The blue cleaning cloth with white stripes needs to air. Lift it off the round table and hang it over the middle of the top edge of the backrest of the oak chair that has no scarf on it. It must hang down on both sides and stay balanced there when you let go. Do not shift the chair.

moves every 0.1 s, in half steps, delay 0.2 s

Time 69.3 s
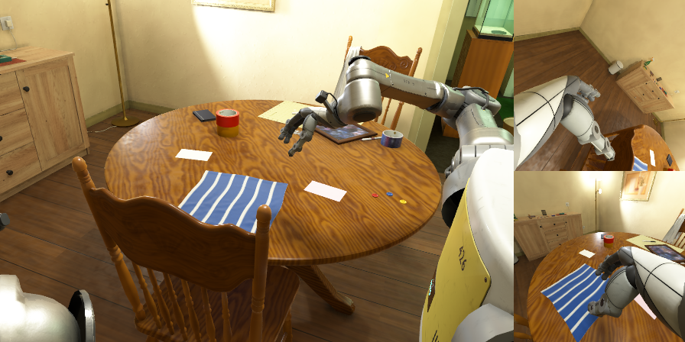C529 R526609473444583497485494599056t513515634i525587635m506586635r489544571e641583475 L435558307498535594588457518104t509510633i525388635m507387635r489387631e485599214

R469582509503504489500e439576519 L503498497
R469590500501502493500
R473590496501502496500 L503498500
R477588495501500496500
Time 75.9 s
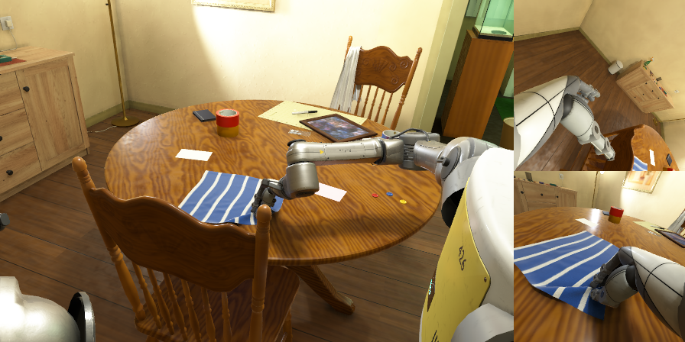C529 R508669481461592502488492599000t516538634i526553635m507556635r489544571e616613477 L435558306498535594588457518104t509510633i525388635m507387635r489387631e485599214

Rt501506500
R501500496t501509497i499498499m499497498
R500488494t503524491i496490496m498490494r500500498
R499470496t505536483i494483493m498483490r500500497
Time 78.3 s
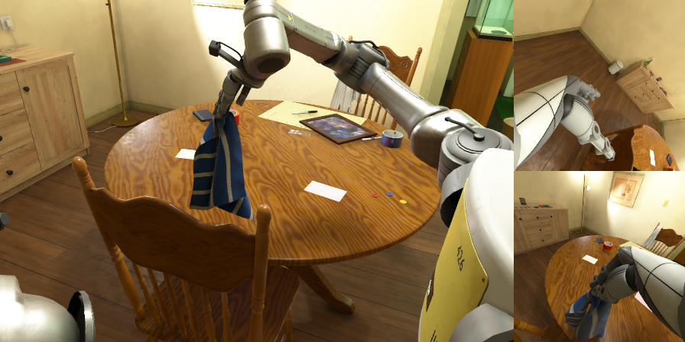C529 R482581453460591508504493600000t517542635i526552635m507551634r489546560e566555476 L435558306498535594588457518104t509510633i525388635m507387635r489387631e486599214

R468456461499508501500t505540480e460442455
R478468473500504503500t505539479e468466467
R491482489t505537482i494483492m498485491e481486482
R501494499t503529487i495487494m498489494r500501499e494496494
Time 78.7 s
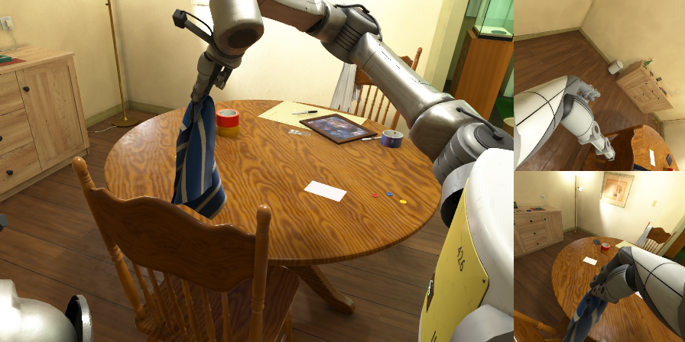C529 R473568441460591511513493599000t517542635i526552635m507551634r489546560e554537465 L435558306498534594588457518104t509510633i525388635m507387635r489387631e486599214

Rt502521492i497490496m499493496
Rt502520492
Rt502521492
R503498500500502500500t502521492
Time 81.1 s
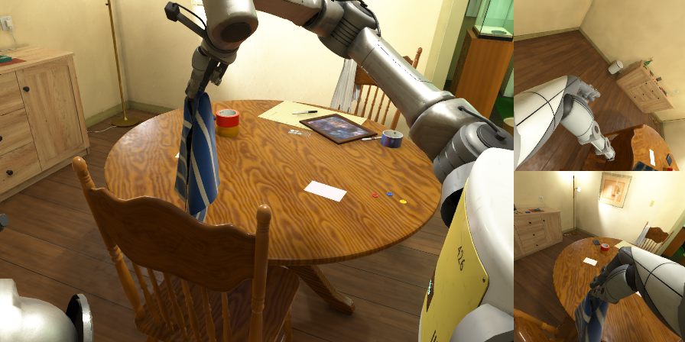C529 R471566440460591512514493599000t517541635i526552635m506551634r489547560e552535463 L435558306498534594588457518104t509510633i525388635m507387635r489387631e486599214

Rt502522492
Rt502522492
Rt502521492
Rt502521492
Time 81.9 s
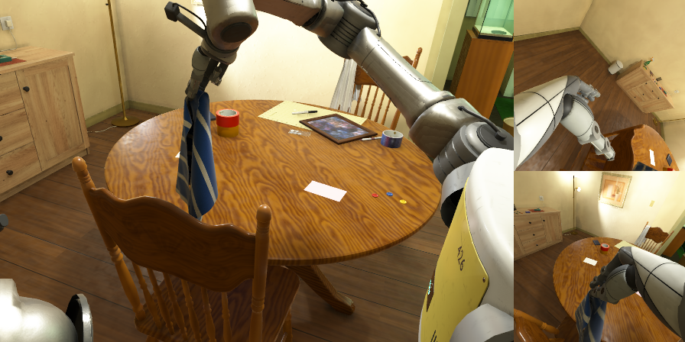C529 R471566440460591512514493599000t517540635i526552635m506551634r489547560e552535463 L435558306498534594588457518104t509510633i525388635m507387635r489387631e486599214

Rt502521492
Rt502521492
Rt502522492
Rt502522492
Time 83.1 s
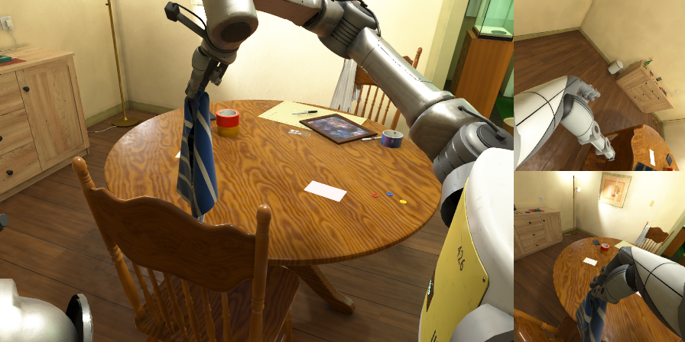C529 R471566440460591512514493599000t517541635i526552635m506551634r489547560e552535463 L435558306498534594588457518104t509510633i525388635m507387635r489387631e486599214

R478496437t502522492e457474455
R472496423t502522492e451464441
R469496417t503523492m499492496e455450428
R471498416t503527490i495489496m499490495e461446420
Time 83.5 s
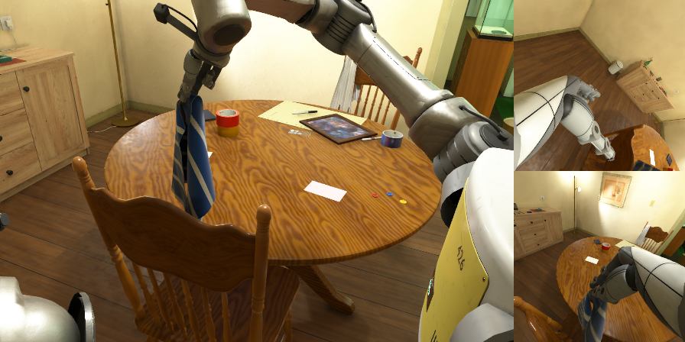C529 R468566431460591512514493599000t517541635i526552635m506551634r489547560e546531457 L435558306498535594588457518104t509510633i525388635m507387635r489387631e486599214

R472502417t504531487i495487495m499489494e463448414
R471508418500496500500t504534484i495485493m499487492e466452414
R473518421500490500500t505537482i494482492m498485491e472460420
R475526425499486501500t506541479i492483491m497483489e472482437
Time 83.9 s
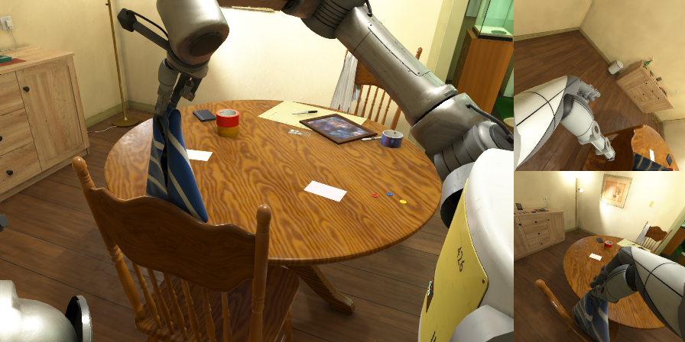C529 R460566412460591513514493599000t517541635i526553635m507551635r489547560e538519439 L435558306498534594588457518104t509510633i525388635m507387635r489387631e486599214

R475534431497484503500t506541479i494482491e465506452
R476542435497484503500t505541479
R479550441499486501500t505540479
R481554445499488501500t505539480i493482491
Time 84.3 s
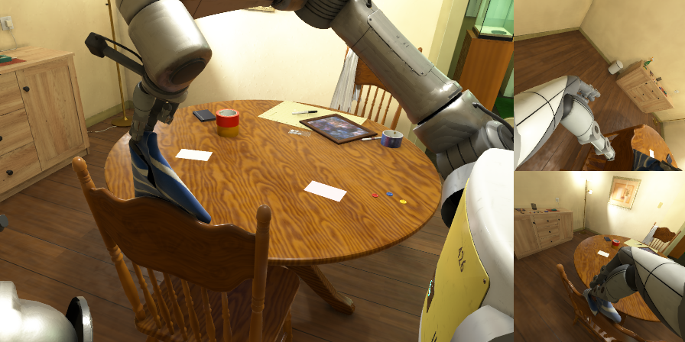C529 R454571397459591510507492599000t517542635i526552635m506551635r489547560e531514425 L435558306498534594588457518104t509510633i525388635m507387635r489387631e486599214

R484558451499490501500t504531486i494486493m499487492r500500499
R487562456499490501500t503528488i495487494m499488493
R490564462500492503500t503522491i495490496m499491495
R491566469500492503500t503524491m500490495
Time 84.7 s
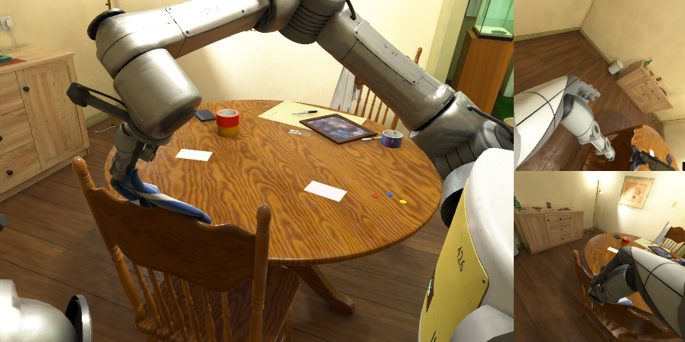C529 R448584382457590505497493600000t517542635i528552635m506551635r489547560e523520417 L435558306498535594588457518104t509510633i525388635m507387635r489387631e486599214

R495568479499494501500t502521492i496490496m501492496
R498568490500496500500t503522492i495490496m502492496r500500501
R503568500500500500500t502521492i495491496
R506566511t502521492m500492495
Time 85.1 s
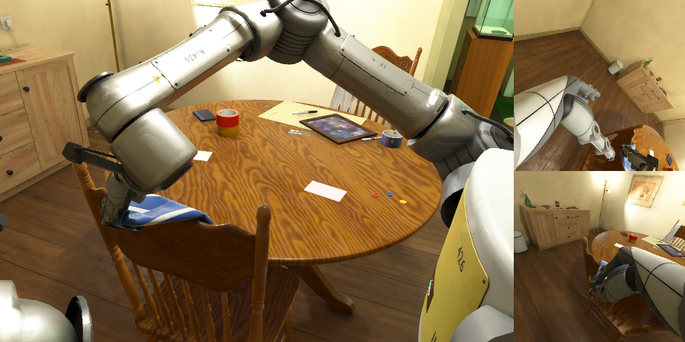C529 R445597375456590503492493599000t517542635i527552635m504550635r489547559e517527413 L435558306498534594588457518104t509510633i525388635m507387635r489387631e486599214

R512562520500504500500t502521492
R513558524500506500500t503522492
R512556522t503522492
R510552521499504499500t503522492
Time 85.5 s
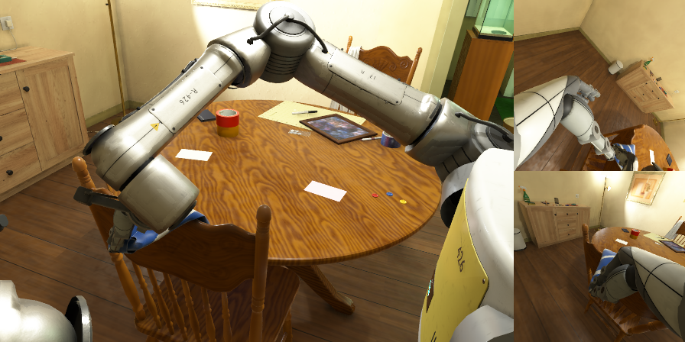C529 R446614377456590504493492599000t517541635i526551635m506550635r489547560e513535413 L435558306498534594588457518104t509510633i525388635m507387635r489387631e486599214

R510540518t503522492
R507528513500502500500t503522492
R504512507t503522492
Rt503522492
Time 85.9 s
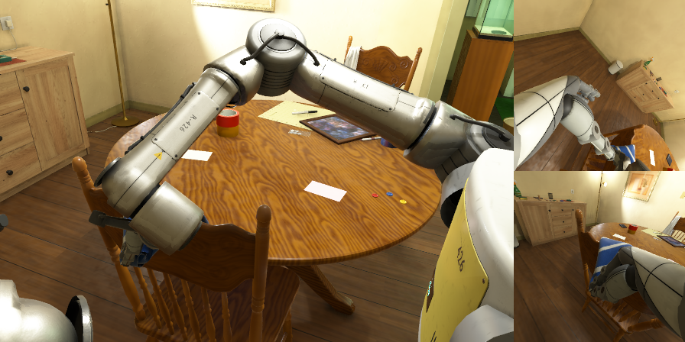C529 R448626381457590504496493600000t517541635i526551635m506551635r489547560e511542415 L435558306498534594588457518104t509510633i525388635m507387635r489387631e486599214

Rt503522492
Rt503522492
Rt503522492
Rt503522492
R504498501t503522492
R506498503t503522492
Rt503522492
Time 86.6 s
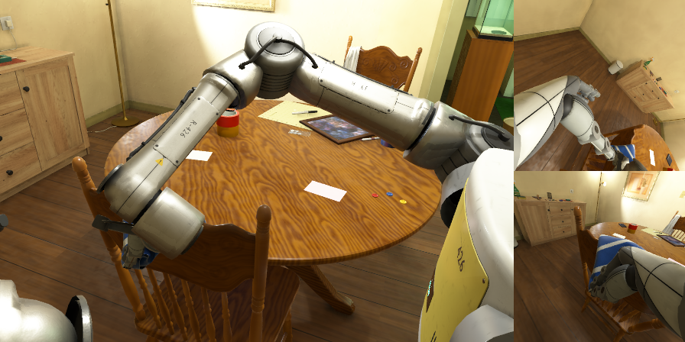C529 R448628382457590505496493600000t517541635i526551635m506550635r489547560e510543415 L435558306498534594588457518104t509510633i525388635m507387635r489387631e486599214

Rt503522492
R501498501t503522492
Rt503522492
Rt502522492
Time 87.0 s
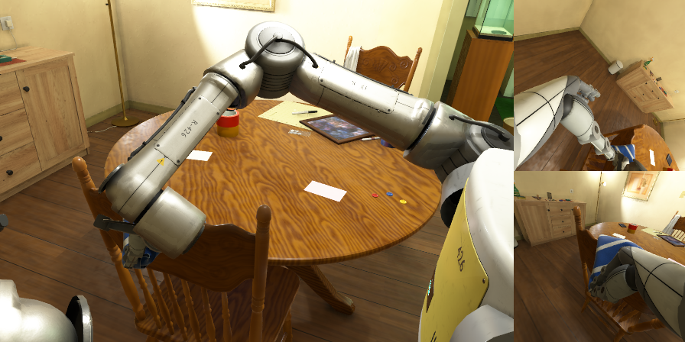C529 R448628382457590505496493600000t517541635i526551635m506551635r489547560e510543416 L435558306498534594588457518104t509510633i525388635m507387635r489387631e486599214

R501498499t501512496i499500500m500501499r500499502
R500498494t497489500i503524504m501524502r500498505
R500498492t495468500i501540502m501542501r500496508
R500498492t494465499i500538500m500534500r500497507
R498498493i498521497m499522498r500499506
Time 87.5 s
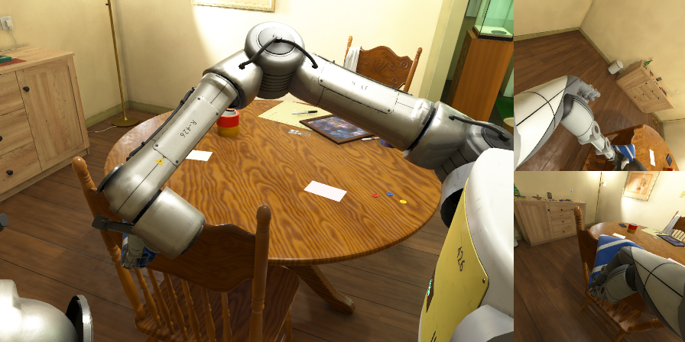C529 R448628381457590505496493600000t517541635i526557636m507558636r489546563e510543415 L435558306498534594588457518104t509510633i525388635m507387635r489387631e486599214

R498498493i499510497
R501498493
R501498493
R500488489t500499500
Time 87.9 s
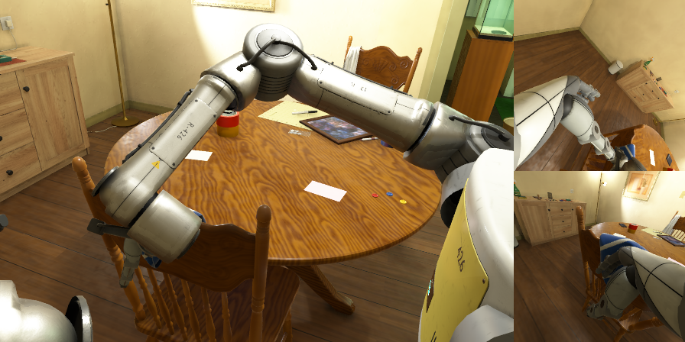C529 R447628379457590505496493600072t511507634i526594636m506595635r489543571e509543413 L435558306498534594588457518104t509510633i525388635m507387635r489387631e486599214

R501476484
R504462476
R505446466
R511432460
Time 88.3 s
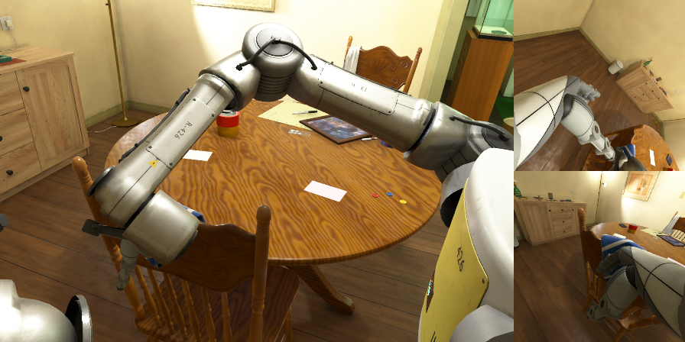C529 R447625377457590505496493600075t511505634i526597635m506597635r489543572e509542411 L435558306498534594588457518104t509510633i525388635m507387635r489387631e486599214

R516424460
R521420467500496500500
R525418471500492500500
R532418478500490497500
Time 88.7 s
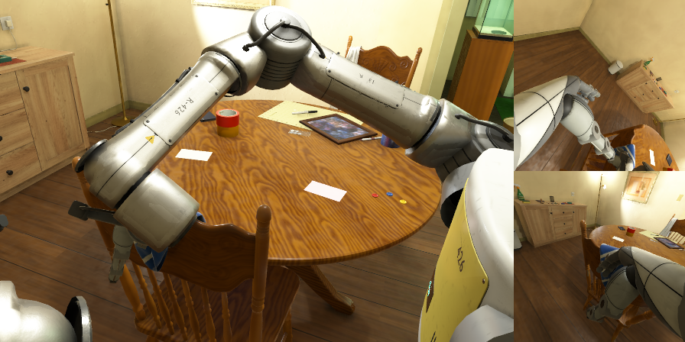C529 R449612368457590505496493600075t511505634i526597635m506597635r489543572e511534407 L435558306498534594588457518104t509510633i525388635m507387635r489387631e486599214

R537418485500490497500
R539418488499490499500
R542418491500490500500
R540424494501490499500
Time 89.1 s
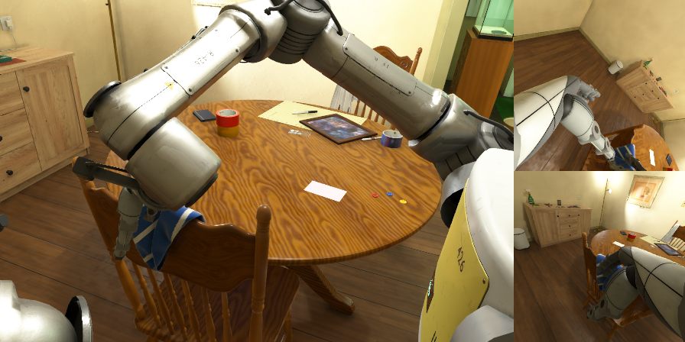C529 R455594363458591502489493599075t511505634i526597635m506597635r489543572e517523407 L435558306498534594588457518104t509510633i525388635m507387635r489387631e486599214

R535434492500492497500e533460507
R527448495500494497500e533462498
R520462497501494499500e530464493
R513478498e518476493
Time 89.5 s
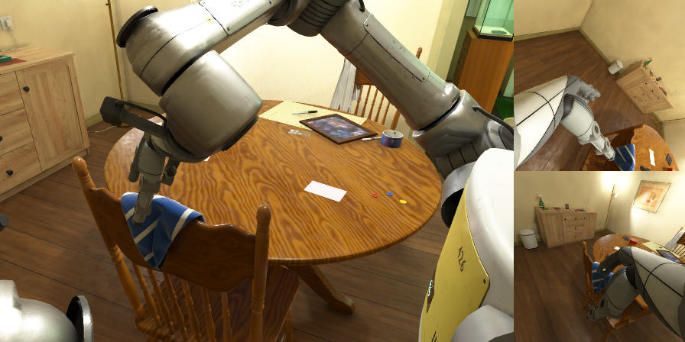C529 R463577361458591499482493598075t511505634i526597635m506597635r489543572e525513410 L435558306498534594588457518104t509510633i525388635m507387635r489387631e486599214

Re504492496
hold
hold
hold
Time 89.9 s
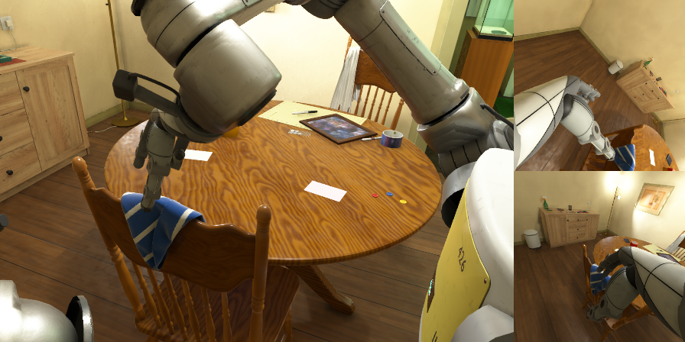C529 R466572360459591498479492598075t511505634i526597635m506597635r489543572e530507408 L435558306498534594588457518104t509510633i525388635m507387635r489387631e486599214

hold
hold
hold
hold
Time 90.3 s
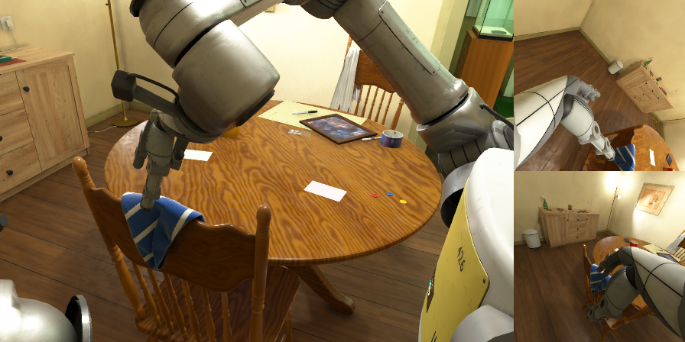C529 R465572360459591498479493598075t511505634i526597635m506597635r489543572e530507409 L435558306498534594588457518104t509510633i525388635m507387635r489387631e486599214

hold
hold
hold
hold
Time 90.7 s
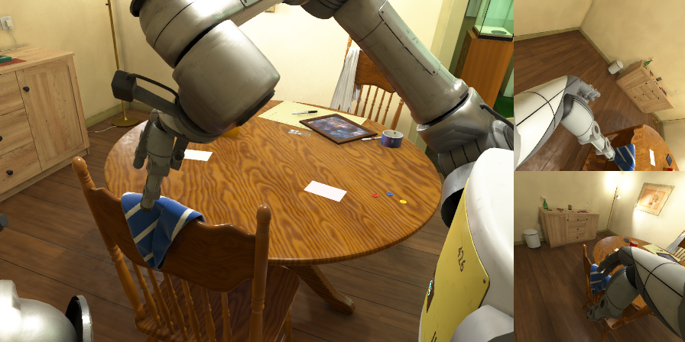C529 R465572360459591498479493598075t511505634i526597635m506597635r489543572e530507409 L435558306498534594588457518104t509510633i525388635m507387635r489387631e486599214

hold
hold
hold
hold
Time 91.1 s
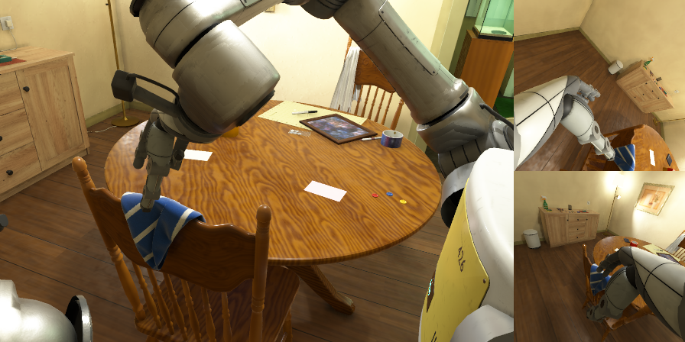C529 R465572360459591498479493598075t511505634i526597635m506597635r489543572e530507409 L435558306498534594588457518104t509510633i525388635m507387635r489387631e486599214

done
